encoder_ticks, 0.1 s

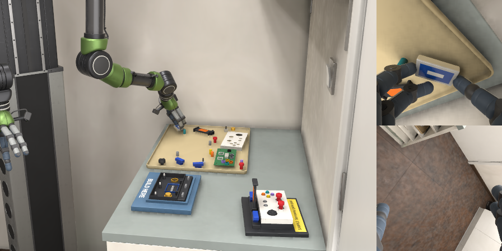R joints 0 -35 130 0 -99 0, 309 -221 1003, 58 0 -82, 82 0 58, 126, tips 0 -75 146, 12 74 147, -12 74 147. L joints 91 -13 88 -40 -54 -74, 36 596 860, 14 38 -91, -98 18 -7, 34, tips 0 26 143, 12 -36 147, -12 -14 142. Torso joints 823. Base. Camera 1600 -653 1534, -73 61 -32, 64 77 0
2047,1645,3525,2047,921,2052,126,0,-75,146,12,74,147,-12,74,147,3086,1903,3054,1595,1436,1206,34,0,26,143,12,-36,147,-12,-14,142,823,0,0,2048

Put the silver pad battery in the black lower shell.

2047,1645,3525,2047,921,2052,126,0,-75,146,12,74,147,-12,74,147,3054,1889,3132,1612,1367,1186,31,0,26,144,12,-23,145,-12,-25,146,823,0,0,2048
